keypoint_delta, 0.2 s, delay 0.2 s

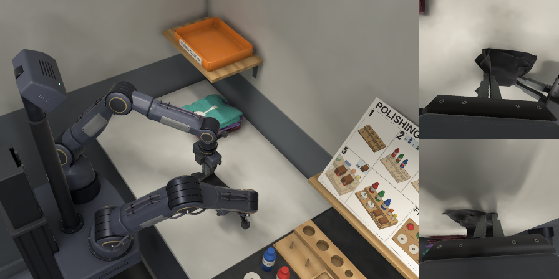R 66 1385 1020, -43 74 51, -77 0 -64, 13. L 24 1316 1119, -2 100 3, 65 4 -76, 3. Base. Camera 1404, 2 72 70, 100 -3 0

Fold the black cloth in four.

R501491498501501500501501500 L502500498497499503503500496 B500500500
